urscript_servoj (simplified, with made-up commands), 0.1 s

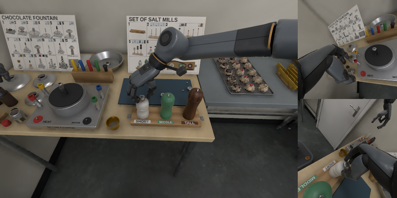R joints 101 52 -108 91 -29 50 100, 490 23 994, 1 0 -100, -30 95 0, 30, tips 17 23 124, 26 70 125, 6 69 125, -13 42 59. L joints 86 131 -80 119 -92 63 -140, 439 444 1107, 0 1 -100, -88 -47 -1, 60, tips 16 -8 124, 27 -85 125, 6 -85 125, -13 -40 66. Torso joints 641. Base. Head 0 49. Camera 129 -1 1394, 66 0 -75, 0 -100 0
right: servoj([1.7631, 0.9019, -1.8804, 1.5879, -0.5069, 0.8749, 1.7477])
right: rq_move(175)
right: set_thumb([0.017, 0.023, 0.124])
right: set_index([0.026, 0.070, 0.125])
right: set_middle([0.006, 0.069, 0.125])
right: set_ring([-0.013, 0.042, 0.059])
left: servoj([1.5009, 2.2800, -1.3927, 2.0751, -1.5987, 1.1020, -2.4440])
left: rq_move(95)
left: set_thumb([0.016, -0.008, 0.124])
left: set_index([0.027, -0.085, 0.125])
left: set_middle([0.006, -0.085, 0.125])
left: set_ring([-0.013, -0.040, 0.066])
set_torso([0.641])
set_base([0.000, 0.000, 0.0000])
set_head([-0.0002, 0.8491])

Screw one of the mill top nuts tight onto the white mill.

right: servoj([1.7347, 0.7403, -1.8417, 1.3553, -0.4829, 1.2326, 1.3588])
right: rq_move(169)
right: set_thumb([0.017, 0.022, 0.124])
right: set_middle([0.006, 0.071, 0.125])
right: set_ring([-0.013, 0.040, 0.065])
left: servoj([1.5018, 2.2818, -1.3926, 2.0742, -1.5962, 1.1029, -2.4471])
left: set_ring([-0.013, -0.040, 0.067])
set_base([0.000, 0.000, -0.0002])
